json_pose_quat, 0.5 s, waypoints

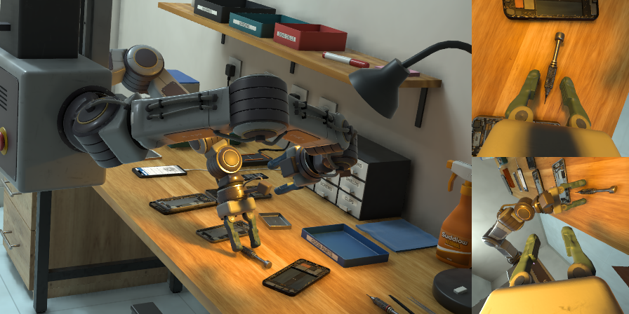R 415 -204 204, -5 82 -57, 4 -57 -82, 35. L 423 -113 24, 4 -57 -82, -100 -8 0, 33. Base. Camera -491 -1335 688, 55 78 -30, 83 -55 11
{"right": {"position": [0.415, -0.204, 0.204], "rotation": [0.463, -0.886, -0.029, 0.016], "gripper": 0.035}, "left": {"position": [0.423, -0.113, 0.024], "rotation": [0.204, 0.700, -0.648, 0.219], "gripper": 0.033}, "base": [0.000, 0.000, 0.000]}

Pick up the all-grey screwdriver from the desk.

{"right": {"position": [0.415, -0.203, 0.205]}, "left": {"position": [0.423, -0.113, 0.022], "rotation": [0.203, 0.700, -0.648, 0.221]}}
